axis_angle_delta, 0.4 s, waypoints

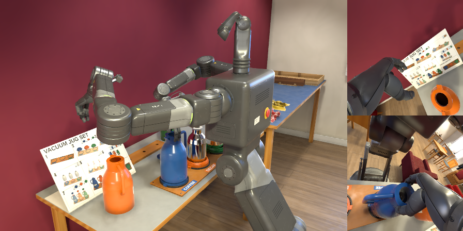R 320 4 253, 0 0 -100, -85 53 0, 67, tips 16 5 125, 24 87 126, 7 88 126, -10 43 56, -22 42 51. L 482 339 402, 1 -1 -100, -100 0 -1, 67, tips 15 -6 124, 24 -88 125, 6 -88 125, -10 -41 66, -22 -39 60. Base. Camera -463 1058 811, 56 -76 -33, -81 -59 -2

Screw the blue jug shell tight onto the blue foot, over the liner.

right position: 0.0 0.0 0.0; rotation: -0.50 0.81 -0.30 0.1; gripper: 5.2; thumb: 0.3 4.5 -1.0; index: -0.3 -2.4 -0.3; middle: 0.0 -2.4 -0.4; ring: 0.0 0.0 0.0; little: 0.1 -0.1 0.0
left position: 0.0 0.0 0.0; rotation: 0.94 0.33 -0.01 0.1; gripper: 6.7; thumb: 0.0 0.0 0.0; index: 0.0 0.0 0.0; ring: 0.0 0.0 -0.1; little: 0.0 0.0 0.0
base: 0.0 0.0 0.0
